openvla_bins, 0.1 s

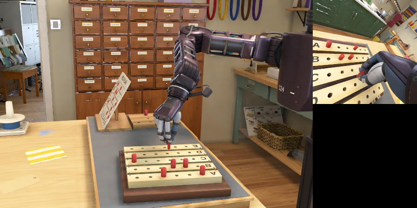R 38 98 945, -1 96 27, -62 21 -75, 6, tips 13 29 104, 20 46 105, 5 49 105, -9 35 47, -18 35 43. Base. Camera 480, 2 -96 -27

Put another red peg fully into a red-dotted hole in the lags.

129 133 124 128 128 128 0 128 128 128 128 128 128 128 128 128 128 128 128 128 128 128 128 128 128
